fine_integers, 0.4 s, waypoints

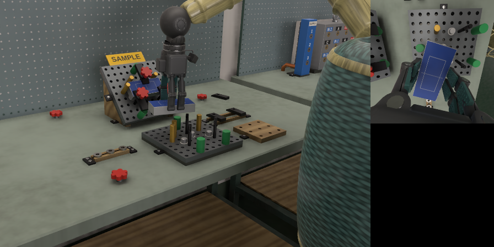R 610 130 136, 1 1 -100, -95 32 -1, 58. Base. Camera -259 804 489, 71 -60 -36, -63 -77 3
60982,13023,13632,-18277,25328,12,5764,0,0,0

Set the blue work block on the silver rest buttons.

56669,8598,14068,-21515,22782,83,4785,12,0,0
